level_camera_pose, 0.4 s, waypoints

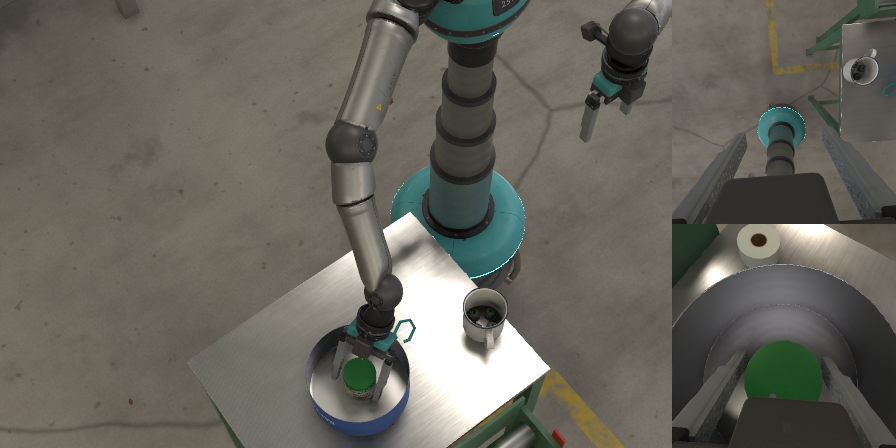R -76 1756 634, -25 87 -43, -87 -1 49, 78. L 366 1365 946, 0 100 0, -81 0 -58, 80. Camera 1803, -6 87 49, 100 7 0
R481939408475587457413499549078 L591841487500600500419500442080

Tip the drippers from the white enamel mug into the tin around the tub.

R482927409474587457413498549078
